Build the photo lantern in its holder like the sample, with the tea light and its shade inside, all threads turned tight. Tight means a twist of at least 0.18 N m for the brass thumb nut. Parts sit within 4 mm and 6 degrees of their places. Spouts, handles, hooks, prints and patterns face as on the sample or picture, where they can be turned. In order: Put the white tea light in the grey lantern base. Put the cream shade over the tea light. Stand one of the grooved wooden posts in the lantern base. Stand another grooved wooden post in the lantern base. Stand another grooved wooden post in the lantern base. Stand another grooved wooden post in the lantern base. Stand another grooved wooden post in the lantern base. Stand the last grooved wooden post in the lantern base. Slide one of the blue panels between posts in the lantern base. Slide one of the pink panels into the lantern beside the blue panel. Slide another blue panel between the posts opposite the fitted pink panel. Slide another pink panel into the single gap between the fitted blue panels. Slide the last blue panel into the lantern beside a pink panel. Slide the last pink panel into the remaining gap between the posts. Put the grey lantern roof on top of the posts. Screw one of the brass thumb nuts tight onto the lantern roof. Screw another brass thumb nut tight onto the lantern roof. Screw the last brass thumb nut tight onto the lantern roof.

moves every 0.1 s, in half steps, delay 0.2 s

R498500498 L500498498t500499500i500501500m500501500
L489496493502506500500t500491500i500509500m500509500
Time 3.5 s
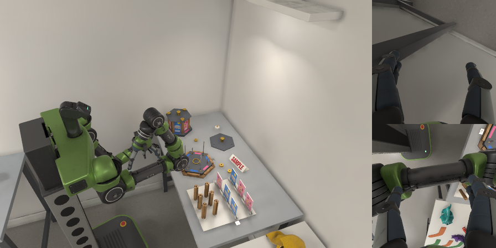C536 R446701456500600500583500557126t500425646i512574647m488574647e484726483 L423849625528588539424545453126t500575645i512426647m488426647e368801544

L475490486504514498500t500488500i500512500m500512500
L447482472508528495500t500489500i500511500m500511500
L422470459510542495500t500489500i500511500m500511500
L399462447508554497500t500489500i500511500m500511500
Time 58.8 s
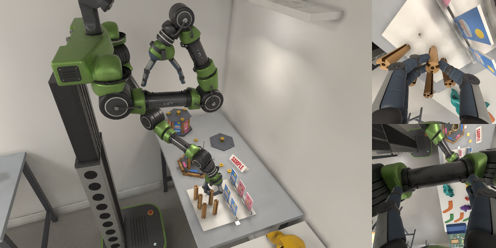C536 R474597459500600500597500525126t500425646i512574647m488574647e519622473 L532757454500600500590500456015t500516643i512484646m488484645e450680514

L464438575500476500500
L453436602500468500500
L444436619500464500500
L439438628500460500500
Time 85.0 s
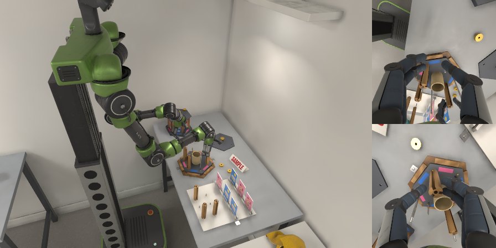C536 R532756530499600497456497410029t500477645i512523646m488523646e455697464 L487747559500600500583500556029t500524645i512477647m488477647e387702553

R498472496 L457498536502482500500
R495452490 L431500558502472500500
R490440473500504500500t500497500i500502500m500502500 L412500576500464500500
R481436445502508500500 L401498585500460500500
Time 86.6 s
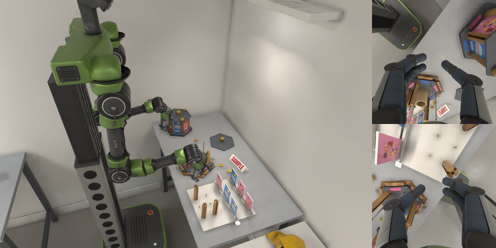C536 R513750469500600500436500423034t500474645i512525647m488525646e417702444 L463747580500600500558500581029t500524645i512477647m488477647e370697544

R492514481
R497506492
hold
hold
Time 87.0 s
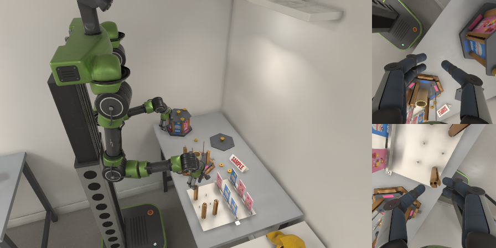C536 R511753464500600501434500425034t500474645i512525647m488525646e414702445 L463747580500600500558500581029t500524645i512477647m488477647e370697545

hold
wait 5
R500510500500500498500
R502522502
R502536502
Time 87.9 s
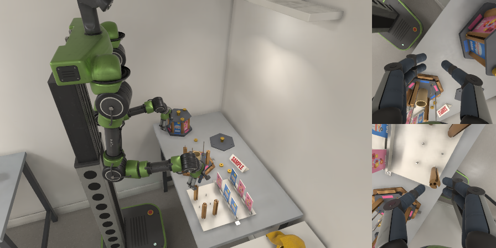C536 R511753463500600500434500425034t500474645i512525646m488525646e414702445 L464747580500600500558500581029t500524645i512477647m488477647e370697545

R502540502t500503500i500496500m500496500
R502532500t500511500i500488500m500489500
R500518500m500489500
Rt500502500i500499500m500499500
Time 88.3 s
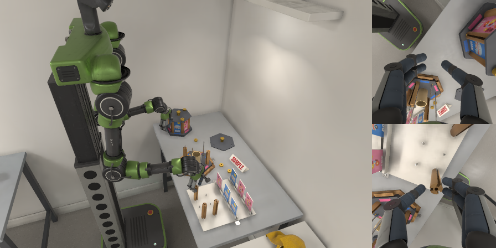C536 R512759464500600500434500425027t500477645i512521647m488521646e414702445 L464747580500600500558500581029t500524645i512477647m488477647e370697545

Rt500505498i500496498m500496498
Rt500514494i500490496m500490496
Rt500521490i500483493m500483493
Rm500484494
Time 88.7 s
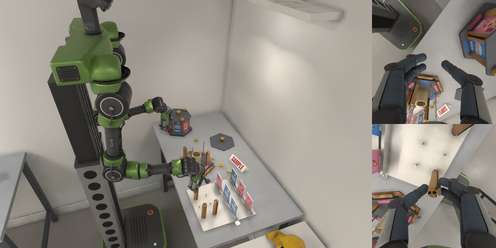C536 R512760464500600500434500425016t500483644i512516646m488516646e414702445 L464747580500600500558500581029t500524645i512477647m488477647e370697545

Rt500518492i500483494m500484494
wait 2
R500490500
R500480502500498500500
R499464508500496500500
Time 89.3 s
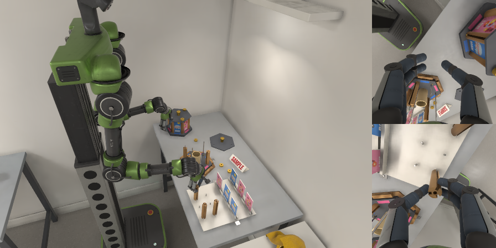C536 R512760464500600500434500425014t500484644i512516646m488516646e414702445 L464747580500600500558500581029t500524645i512477647m488477647e370697545

R498452520500492500500
R494440547500484500500
R493434577500472500500
R491430603500462500500
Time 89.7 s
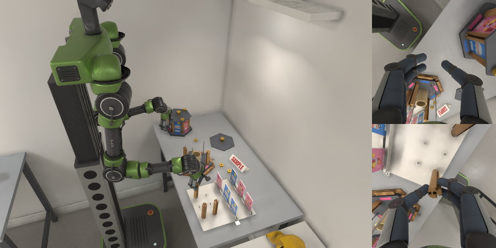C536 R512754466500600500437500423014t500484644i512515646m488516646e415702444 L464747580500600500558500581029t500524645i512477647m488477647e370697545

R492428621500456500500
R491428629500454500500
R490428633502452502500
R490430633502452502500
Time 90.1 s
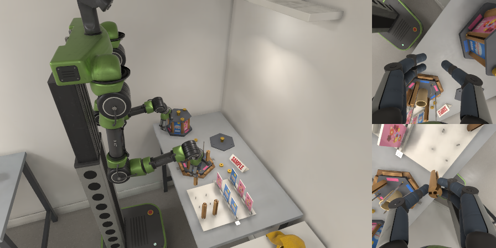C536 R511742483501600499455500411014t500484644i512515646m488516646e423703444 L463747580500600501558500581029t500524645i512477647m488477647e370697545

R490432635502452502500
R490446635500452500500
R490464637500452500500
R488492640502452502500
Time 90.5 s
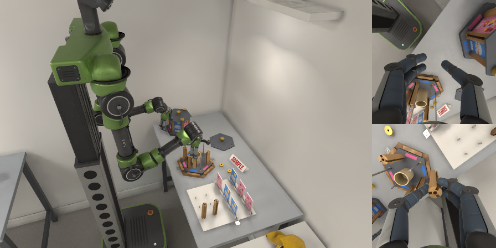C536 R510731506501600499482499402014t500484644i512515646m488516646e437703450 L464747580500600501558500581029t500524645i512477647m488477647e370697545

R488516640502452502500
R488534640502454502500
R490542633502456500500
R492544611502462500500
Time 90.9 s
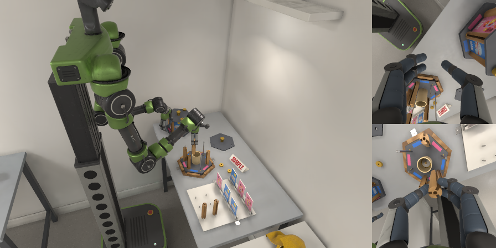C536 R508730530500600499510499401014t500484644i512515646m488516646e448700462 L464747580500600501558500581029t500524645i512477647m488477647e370697545

R493540585502470500500
R496530551502482500500
R498520522
hold
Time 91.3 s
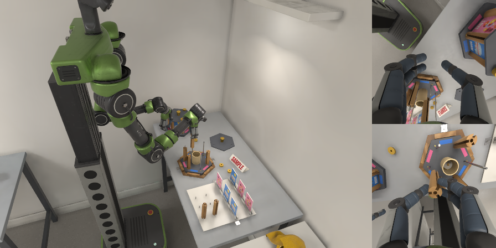C536 R507737549500600499531499405014t500484644i512515646m488516646e454696472 L464747581500600500558500581029t500524645i512477647m488477647e370697544

R498502498
hold
hold
Rt500517493i500483493m500484494
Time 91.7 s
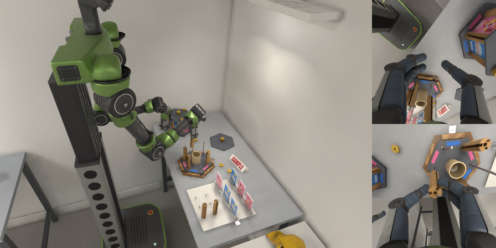C536 R507739551500600500533500406014t500484644i512515646m488516646e454696472 L463747580500600500558500581029t500524645i512477647m488477647e370697544

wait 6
R498500496
hold
hold
hold
hold
R500500498
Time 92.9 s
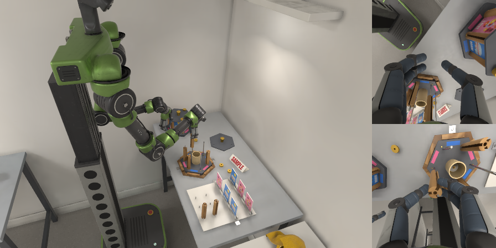C536 R507739550500600500533500406014t500484644i512515646m488515646e454696472 L464747580500600500558500581029t500524645i512477647m488477647e370697544

R502504498
R502508498
R502510498
R500510498
R500510498
R498510498
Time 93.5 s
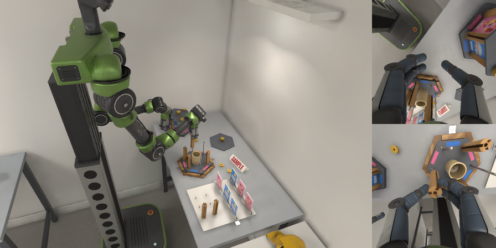C536 R508741550500600500533500406014t500484644i512515646m488515646e454696472 L464747580500600500558500581029t500524645i512477647m488477647e370697544

R498508496
hold
R498502498
hold
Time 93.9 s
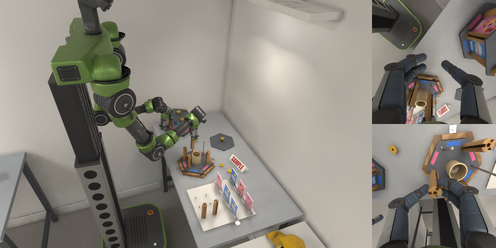C536 R508742550500600500533500406014t500484644i512515646m488515646e454696472 L464747580500600500558500581029t500524645i512477647m488477647e370697544

hold
hold
R498512498
R498526498500500498500
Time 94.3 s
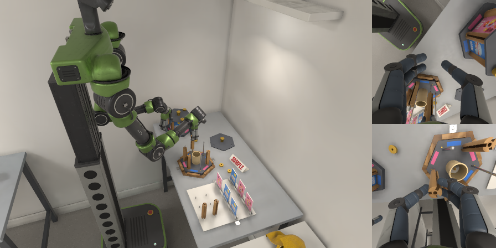C536 R507743550500600500533500406014t500484644i512515646m488515646e454696472 L464747580500600500558500581029t500524645i512477647m488477647e370697544

R498548498
R498560498
R500558498
R500548498t500516494i500483492
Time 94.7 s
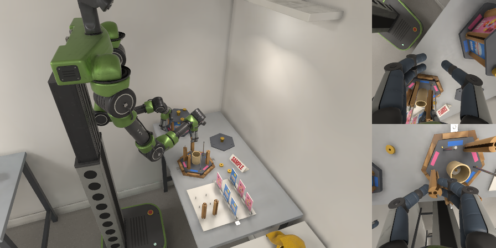C536 R507749550501600500533499406014t500484644i512515646m488515646e454696471 L464747580500600500558500581029t500524645i512477647m488477647e370697544

R500530498
R498516496
hold
hold
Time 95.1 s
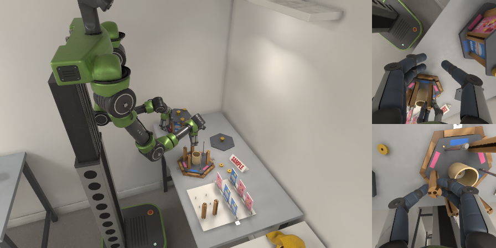C536 R508756550501600500533499406014t500483644i512515646m488515646e454696471 L464747580500600500558500581029t500524645i512477647m488477647e370697544

R498500498
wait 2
Rt500509497i500492497m500492497
Rt500499500i500499500m500499500
Rt500498500i500501500m500501500
Rt500498500i500503500m500503500
R498498498t500497500i500504500m500504500
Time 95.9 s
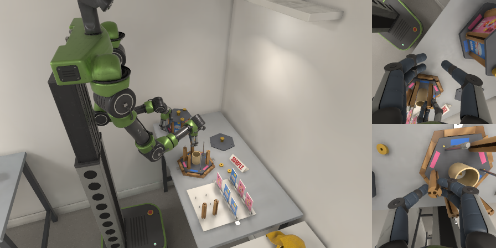C536 R508756550501600500533499406017t500481645i512516646m488516646e453696471 L464747580500600500558500581029t500524645i512477647m488477647e370697544

hold
Ri500503500m500503500
Rt500498500i500503500m500503500
Ri500503500m500503500
Rt500498501
